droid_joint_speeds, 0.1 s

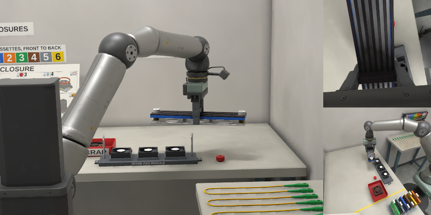R joints 41 33 3 66 -2 80 -114, 506 -384 125, 0 -1 -100, -97 26 -1, 58. Torso joints 344. Camera -1164 -250 501, 98 -1 -20, -2 -100 -2

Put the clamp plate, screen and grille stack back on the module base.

[-0.12, -0.46, 0.14, 0.72, 0.02, -0.18, -0.11, 0.57, 0.000]
